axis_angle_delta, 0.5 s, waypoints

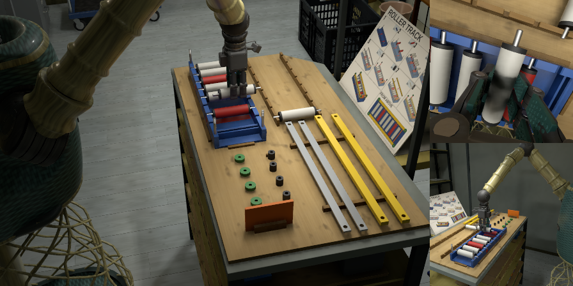R 693 -33 98, 0 0 -100, -27 -96 0, 30. Base. Camera 11 -1339 989, 33 73 -60, 89 -45 -5

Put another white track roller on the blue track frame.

position: -2.7 1.4 -0.8; rotation: 0.21 0.98 -0.02 0.5; gripper: 0.1
base: 0.0 0.0 0.0
